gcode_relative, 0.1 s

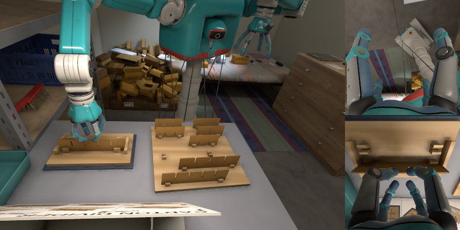R 235 -728 93, 0 0 -100, 99 15 0, 24, tips 0 -19 123, 19 0 123, 0 19 123, -19 0 123. L 348 -67 299, 0 0 -100, 0 -100 0, 126, tips 0 73 123, 73 0 123, 0 -73 123, -73 0 123. Base. Camera 683 -837 486, -57 58 -58, 66 74 9

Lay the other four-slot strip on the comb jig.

T1 G91 G1 X18.9 Y12.5 Z8.5 A-0.1 B0.0 C0.4 S24.3
